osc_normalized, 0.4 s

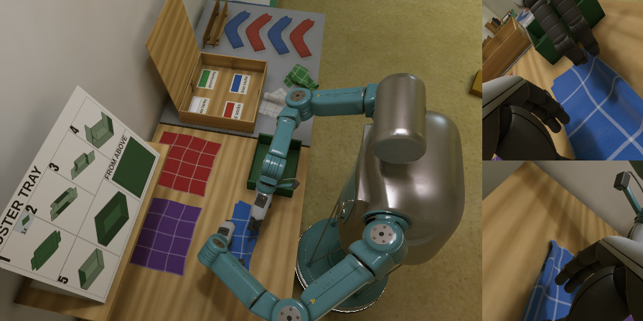R 417 144 81, 0 1 -100, 23 97 1, 47, tips 15 16 124, 21 77 126, 4 78 126. L 509 231 46, 0 -2 -100, -5 100 -2, 47, tips 15 -16 125, 21 -78 125, 4 -77 125. Base. Camera 358 618 1256, 13 -50 -85, -97 -25 0

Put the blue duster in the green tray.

[0.084, 0.184, -0.170, 0.005, 0.000, 0.313, 0.02, 0.000, 0.000, 0.000, 0.000, 0.000, 0.000, 0.000, 0.000, 0.000, 0.012, -0.168, -0.020, 0.002, 0.002, -0.014, 0.03, 0.000, 0.000, 0.000, 0.000, 0.000, 0.000, 0.000, 0.000, 0.000, 0.000, 0.000, 0.000]
